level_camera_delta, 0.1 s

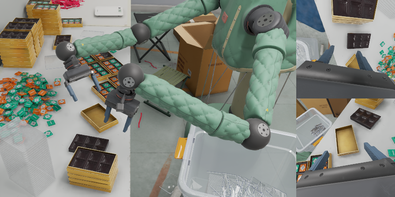R -227 833 1093, 49 67 -56, -75 0 -66, 110. L -80 779 846, -24 97 -8, -90 -20 38, 69. Camera 924, 3 61 79, 100 -5 0

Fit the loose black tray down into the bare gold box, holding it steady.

R501503496500500500500 L470506509505489486500
